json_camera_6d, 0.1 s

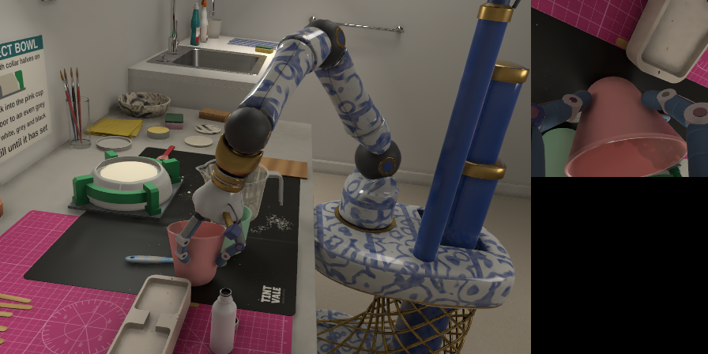R -121 134 823, -37 83 42, -91 -41 0, 63, tips 0 -41 145, 32 16 146, -37 19 146. Base. Camera 549, 10 -91 -41
{"arm": {"position": [-0.121, 0.134, 0.823], "rotation": [-0.174, 0.386, -0.906, -0.913, -0.407, 0.002], "gripper": 0.063, "thumb": [0.000, -0.041, 0.145], "index": [0.032, 0.016, 0.146], "middle": [-0.037, 0.019, 0.146]}, "base": [0.000, 0.000, 0.000]}

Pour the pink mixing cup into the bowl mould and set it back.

{"arm": {"position": [-0.120, 0.133, 0.823], "rotation": [-0.174, 0.385, -0.906, -0.913, -0.408, 0.002], "gripper": 0.048, "thumb": [0.000, -0.037, 0.144], "index": [0.028, 0.014, 0.145], "middle": [-0.032, 0.015, 0.145]}, "base": [0.000, 0.000, 0.000]}
